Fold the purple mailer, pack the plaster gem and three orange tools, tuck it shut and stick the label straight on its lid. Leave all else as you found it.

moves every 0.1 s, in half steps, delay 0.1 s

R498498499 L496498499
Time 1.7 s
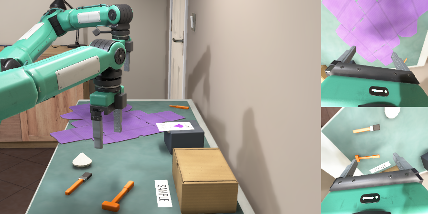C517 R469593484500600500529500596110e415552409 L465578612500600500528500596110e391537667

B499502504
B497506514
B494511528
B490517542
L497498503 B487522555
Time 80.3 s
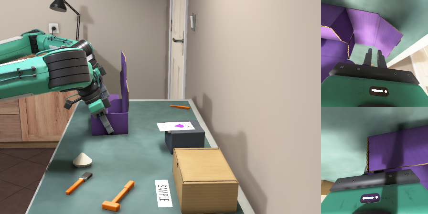C517 R458624580543590507483500598009e444549487 L447610651546588508483500598016e355563711

L501500498
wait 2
L500516500
L497528503500500500497
L497524503
hold
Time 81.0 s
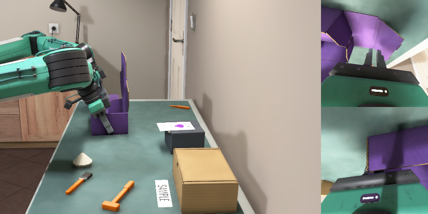C517 R458624580543590507483500598009e444549487 L447614652546588508483500598013e355565711

hold
L501500498500500500487
hold
hold
hold
L500472511498502499520
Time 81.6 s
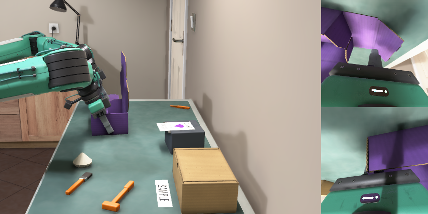C517 R458624580543590507482500598009e444549487 L447614651546588508483500598000e355565711

L500450523494502500540e473480511
L494454540492504499540
L491480550492504499529
L492510542
L496528524498502499500
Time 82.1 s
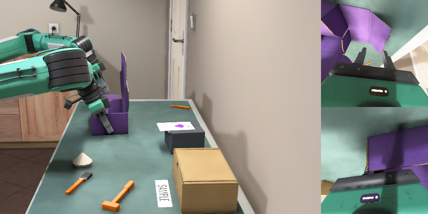C517 R458624580543590507482500598009e444549487 L445607660547588502485506599050e345564715

L501540503
L501540490500500500492
L504524478
L506504470500500500488
L507488462
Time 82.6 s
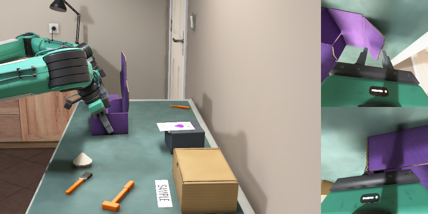C517 R458624580543590507482500598009e444549487 L446615660547588501486506599032e347567715

L507484458502500501492e533486486
L509488452504498499500e541480481
L508500458506496500491e541488481
L505510480508496501500
L500512506508496503500
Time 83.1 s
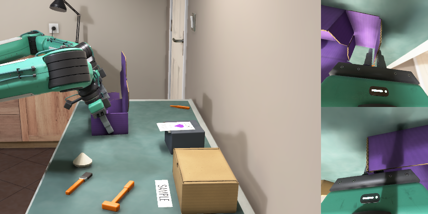C517 R458624580543590507483500598009e444549487 L447613649547588505484503599013e356564711

L497508514
hold
hold
L501500498500500500487
hold
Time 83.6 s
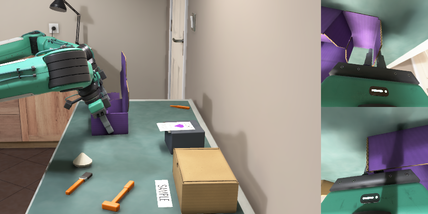C517 R458624580543590507483500598009e444549487 L447614651546588508483500598013e355564711

hold
hold
hold
hold
L501488498
L501472498
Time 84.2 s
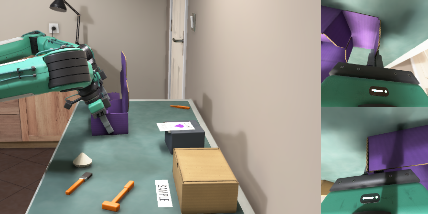C517 R459624580543590507483500598009e444549487 L447614652546588509482500598002e356564711

L501456490
L502446482
L506440466
L509436452
L511444434e546462466
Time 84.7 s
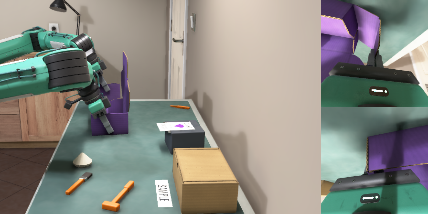C517 R459624580543590508483500598009e444550487 L448600646546588509482499598002e360558708

R507518498501500492500 L513458428
L507476450
L502490482498502499528
L496492518492506497500
L492486542484510497521
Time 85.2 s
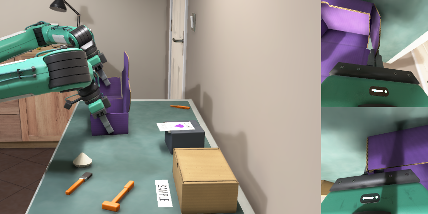C517 R459624580543590508483500598009e444550487 L449594637546588507483501599023e365554704

L488490570478512496500
L487502591476514496493
L485508601474514495500e397542550
L485512596474514495494
L489526579474514495500
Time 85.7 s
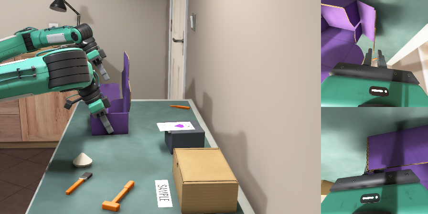C517 R459624580543590508482500598009e444549487 L446594659549585483495522597010e342563717

L492548557476512496500
L497574527478512496500
L499594504480512497490
L500606494480512497500e482544504
L501600492480510497500e491536501
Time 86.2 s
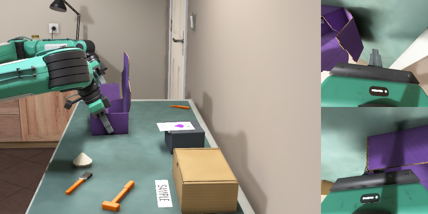C517 R459624580543590508482500598009e444549487 L445614667549578460507542591000e331575720

L500562494e498524499
L501524496496502499500
hold
hold
hold
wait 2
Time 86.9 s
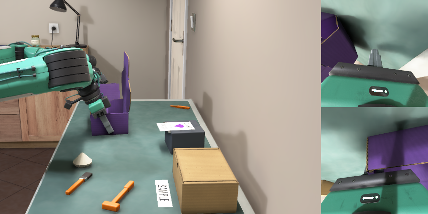C517 R459624580543590508482500598009e444549487 L445622666549575455510547588000e330579720

L499498496
hold
L501498498
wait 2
L505504463
L508508429
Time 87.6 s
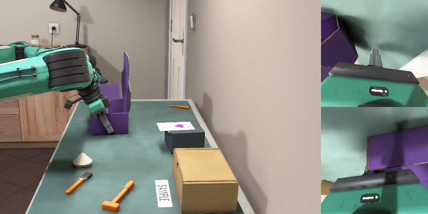C517 R459624580543590508482500598009e444549487 L445622666549575455510546588000e332579720

L511496417496502501500
L511478427490504499500
L511458446488504498500e525492494
L510446461490504499520
L509436474
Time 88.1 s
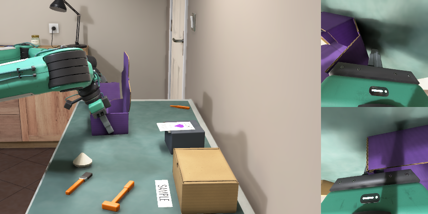C517 R459624580543590508482500598009e444550487 L448617649548571449512552585000e339578718

L509434474498502499536
L514446460
L518464445502500501515
L518482436514492503500e556466480
L512492436526486505500
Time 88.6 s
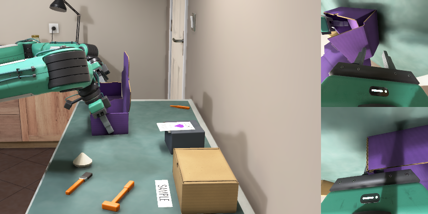C517 R459624580543590508482500598009e444550487 L451604639548572449512552585055e348572715

L499502432532482505500
L490510433532484505500
L491510454520490503500
L496504482
L498502499502498501500
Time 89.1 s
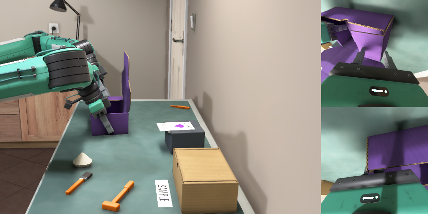C517 R459624580543590508482500598009e444550487 L451605625550582473500532595055e361564708

hold
hold
hold
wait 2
L500502500
hold
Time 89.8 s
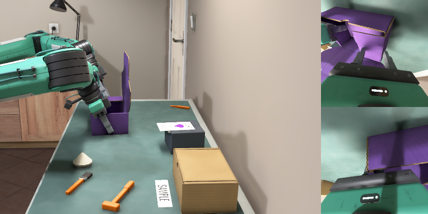C517 R459624580543590508482500598009e444550487 L450605625550582473499531595055e361564708

hold
hold
L503524499514494503500
L506544500526486505494
L506544500533484508500
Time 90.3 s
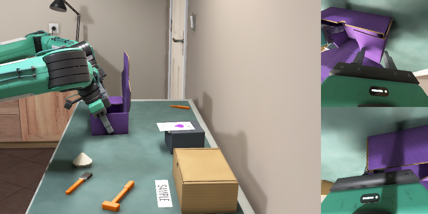C517 R459624580543590508482500598009e444550487 L451610625550585483494523597049e365563706

L505532504533482508490e552474461
L504522508528484504500e543474464
L502524505522488504488
L500522511514494503500
L500522506503500503490
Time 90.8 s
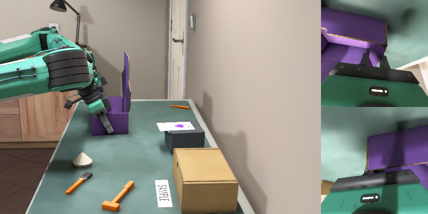C517 R459624580543590507483500599009e444550487 L451615628547588509481500598028e374558698

L499520510
L497524514499500502490
L497530514501500503490
L497538514503500503490
L497538514502500505490
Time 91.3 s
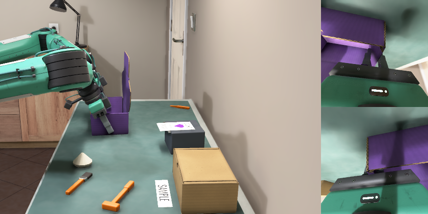C517 R459624580543590508483499599009e444550487 L451616629549587508482501598019e372560700

L498536512502500507490
hold
hold
hold
L499532508504500506506
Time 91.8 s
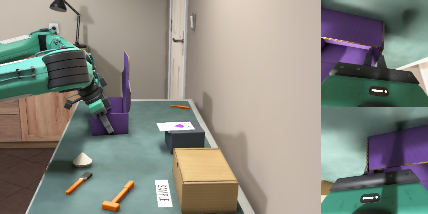C517 R459624580543590508483499599009e444550487 L451616629548587507482502598014e372560700

hold
hold
hold
hold
hold
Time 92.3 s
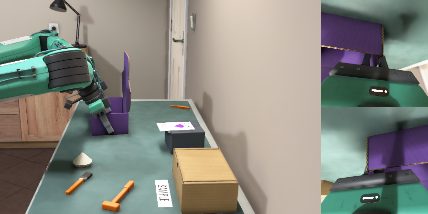C517 R459624580543590508483500599009e444550487 L451620629547588508482500598021e372561700

hold
hold
L499502504500500500479
hold
hold
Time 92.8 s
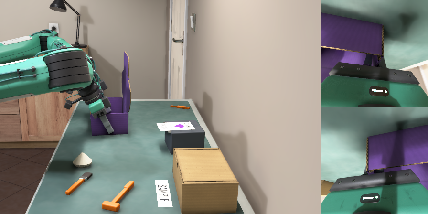C517 R459624580543590508483500598009e444550487 L451620630547588508482501598011e372561700

hold
hold
hold
hold
hold
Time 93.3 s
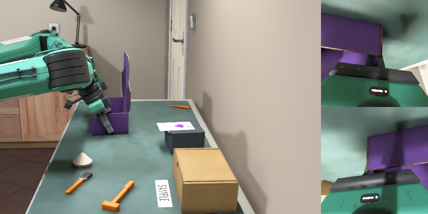C517 R459624580543590508483500598009e444550487 L451620630547588509482500598008e372561700

hold
hold
hold
hold
hold
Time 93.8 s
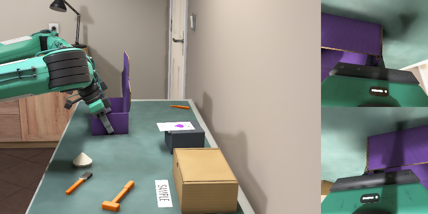C517 R459624580543590508483500598009e444550487 L451620630547588509482500598008e372561700

hold
L499514502499502502509
L499528502
L499538502
L499542502
L499544502
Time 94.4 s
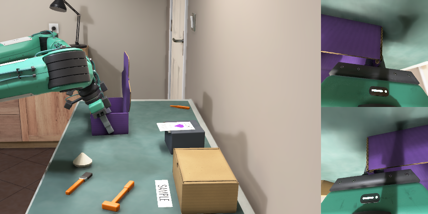C517 R459624580543590508483500598009e444550487 L451622630547588509482500598009e373563700

R505518498501500492511 L501546503
L501544503
hold
hold
L503540503501500496511
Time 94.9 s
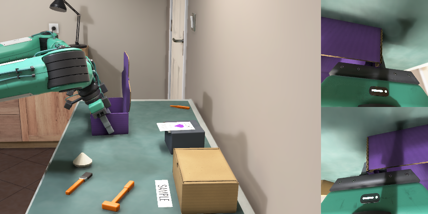C517 R459623580543590508483500598020e444550487 L450623630545589508482500598009e373563700

L504540501
hold
hold
hold
hold
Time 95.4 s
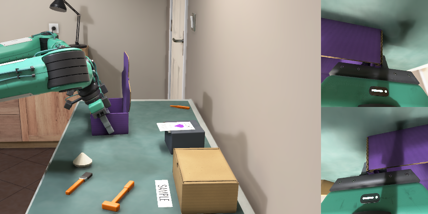C517 R459623580544590508483500598020e444550487 L450624630543590508482500598020e373563700

R497474497 L499490504e492490506
R489428494 L491446501e485466507
R482388496 L486402497e481452506
R472382488501498496510 L477382494503502492500e479446505
R474418465497490503500 L479400499503508497500e478456507
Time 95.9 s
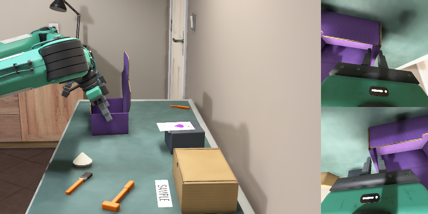C517 R456605579545589508482500598028e440540483 L448608630546589509482500598020e370555701

R482460438494482511514 L487424508502514501500e475468510
R485494412492476516500 L490454516502524505500
R484508397489472519514 L491472520506532508506
R481514391488470521500e466528394 L490482522506536508500
R480516389487468523513e459530396 L491482524506538508500
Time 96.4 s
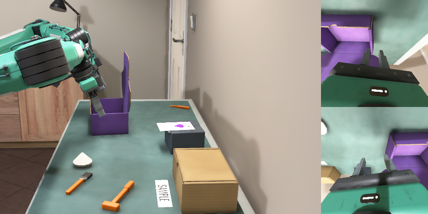C517 R451602557531595509461504592056e433542459 L445596634543590501505496600026e363550705

R481514391488468521500e455532405 L491484526506538506500
R481514391488470521513 L489486526506538506503
R482512390488470521500 L489484526506536508500
R480512389486470522513 L489484526506536508500
R482512390486468522500 L489484524506538508500
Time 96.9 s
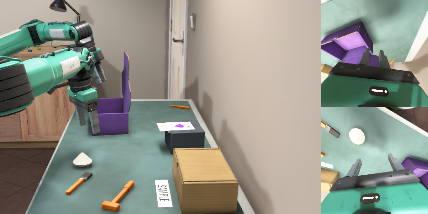C517 R446605528510599505436502577095e419552435 L442592640536593492538493592029e356552708

R483512398489470519500e451526446 L489486526506538508504
R489508437493482513500e469514468 L491484526506536508500
R494502475 L490482528506536508500
L488484528506536508500
L487486529506538508503
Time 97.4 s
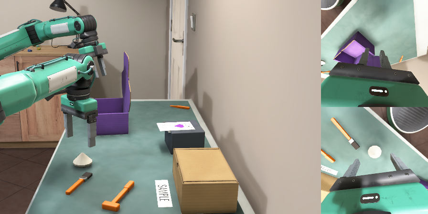C517 R444607514500600501426499567095e412555427 L440588647525596486567493574033e354552710

R497498501498500499500 L488482528506538506500
L488482528506538506500
L488482528506538508500e501494498
L488484528506536508504e503494497
L488482528506536508500e506494496
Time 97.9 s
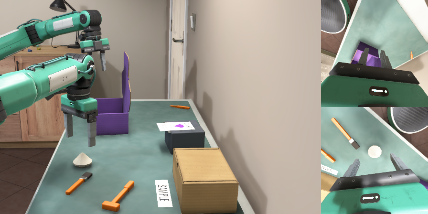C517 R444607514500600500426500567095e412555427 L437583655513598484588495546040e353552710

L488484528506538508500e508494494
L489482530506538508500
L489484526506534506500
L492488516505522504500
hold
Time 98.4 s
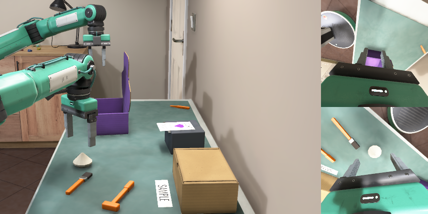C517 R444607514500600500426500567095e412555427 L435580661503599486598500518040e354551709

hold
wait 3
R499498497 L496498501
hold
L496498501
hold
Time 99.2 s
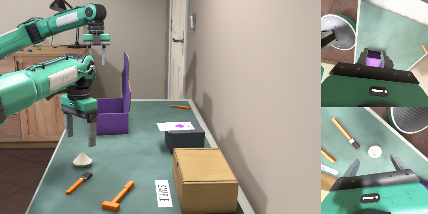C517 R444607514500600500426500567095e412555427 L435579661503599487598500518040e354551709

hold
R501534504500500500480
R502566507
R501572504
R499556502
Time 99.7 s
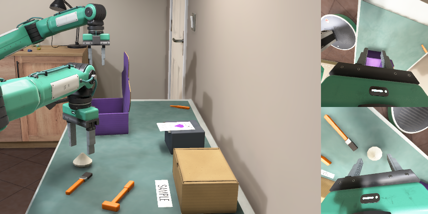C517 R445617515500600500426500567075e413559428 L435579661503599487598500518040e354551709

R498546499
R496540499
R496526499e503500503
Re503496503
R500498500
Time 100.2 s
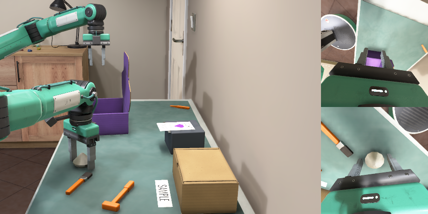C517 R445626515500600500426500567075e414561428 L435579661503599487598500518040e354551709

R500498500500500500476
hold
hold
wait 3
R498494499
R498468499
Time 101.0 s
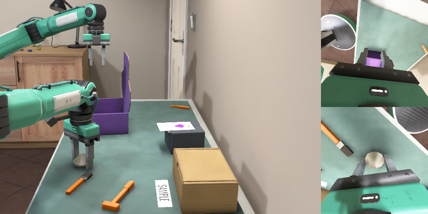C517 R445626515500600500426500567056e414561428 L435579661503599487598500518040e354550709

R497440501
R497426501
R497430501
R498454499
hold
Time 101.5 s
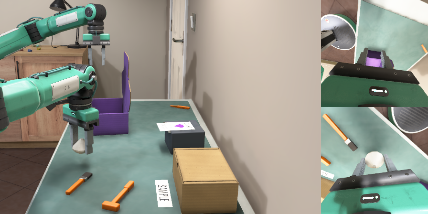C517 R445612515500600500426500567056e413557428 L435579661503599487598500518040e354550709

hold
hold
R501462526e518476521
R502428554501498498500e534454546
R501428579499492497500e549446566
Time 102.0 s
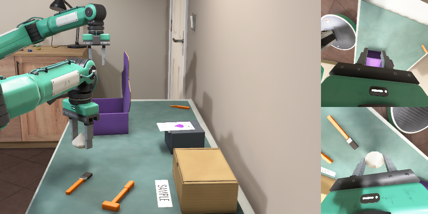C517 R445606518500600500426500567056e416552432 L435579661503599487598500518040e354551709

R499456591499484497500e555454579
R499480604501478498500e559464589
R499494610501476496500e559472597
R499500614499474496500e558476606
R499500614499474496500e551480607
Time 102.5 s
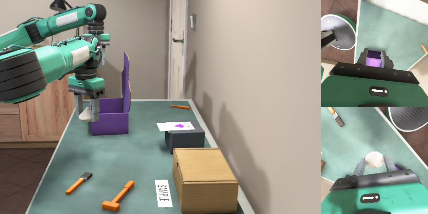C517 R446598544502600499416502554056e431543455 L435579661503599487598500518040e354551709

R499498614501472496500e544484609
R498500614501472496500e538490609
R498500614502474494500e532492611
R499500614500474494500e525496613
R500498613501474496500e518498610
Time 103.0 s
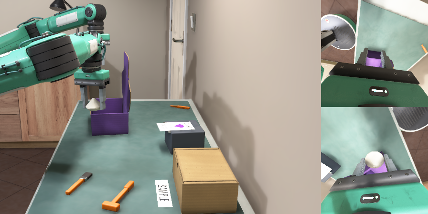C517 R446599573506600500406506532056e440539484 L435579662503599487598500518040e354550709

R499498614501472496500e513502613
R499498610501474496500e508504609
R500502608500474494500e501508609
R503510599500478494500e499514599
R506524585501482496500e498524584
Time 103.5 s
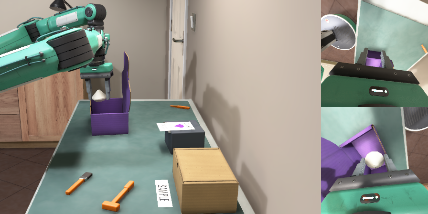C517 R446599603509600501401509509056e442540512 L435580662503599487598500518040e354551709

R513550558e502534560
R522574533501496498500e507546541
R524584521e508550531
R521580518e507550528
R514564509e505540515
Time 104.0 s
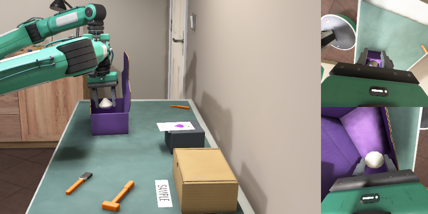C517 R451616616510599501401510502056e443551524 L435579661503599487598500518040e354550709

R506546502502500501510e504528506
R501524496502500501507e503516503
Re501508503
hold
R497490497
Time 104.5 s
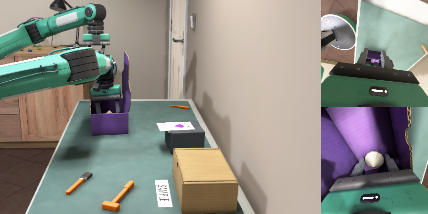C517 R452624617510599502401510502063e443554525 L435579662503599487598500518040e354551709

R491454497
R480414495
R477394494
R477394487e487446489
R487424459499502502500
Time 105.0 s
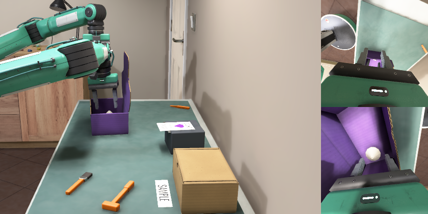C517 R449607617510599502401510502063e441544522 L435579662503599487598500518040e354551709

R498458429499504502497
R511482404499506504500
R515492393499508504500e507496403
R514498388498508506500e503498397
R512498390500508506500
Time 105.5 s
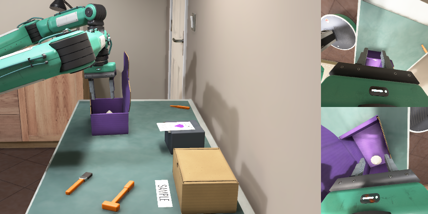C517 R450599596508600501401508507060e442541500 L435579661503599487598500518040e354550709

R512498388498508506500
R514498388499508504496
R514498388499506504500e482510400
R514498388499506504500e477510403
R514496390499508504500e474514406
